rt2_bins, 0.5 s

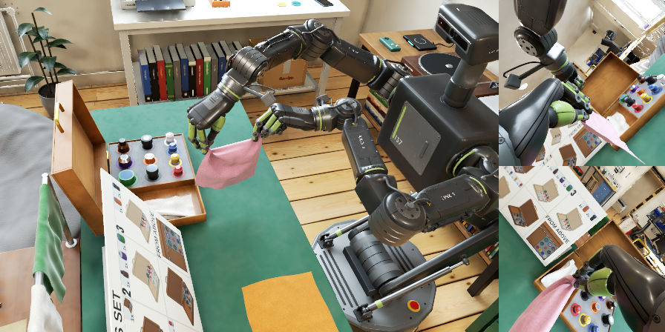R 679 -49 990, 13 1 -99, 93 35 13, 0, tips 15 41 126, 25 49 125, 5 48 126, -10 43 56, -22 42 51. L 538 -54 995, 71 0 -71, -68 26 -68, 0, tips 15 -45 125, 26 -50 126, 6 -52 127, -10 -42 56, -22 -42 51. Base. Camera 839 666 1635, -27 -67 -69, -95 30 8

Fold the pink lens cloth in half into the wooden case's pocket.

0 128 128 128 128 128 128 255 128 128 128 128 128 128 128 128 128 128 128 128 128 128 128 128 128 128 128 128 128 255 128 128 128 128 128 128 128 128 128 128 128 128 128 128 128 128 128 128
